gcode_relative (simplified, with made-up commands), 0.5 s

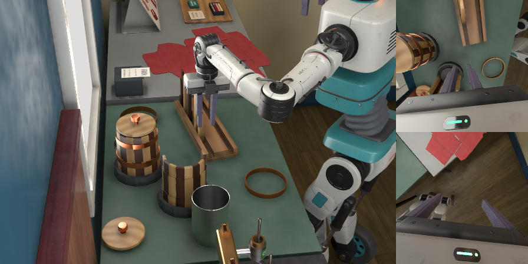R 381 -318 321, 0 0 -100, 0 -100 0, 128. L 316 464 207, 0 1 -100, -61 -79 -1, 30. Base. Camera -516 1555 1130, 51 -64 -57, -78 -62 0

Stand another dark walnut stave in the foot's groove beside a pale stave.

T2 G91 G1 X73.5 Y-109.7 Z0.6 A-0.4 B0.3 C2.0 S30.0
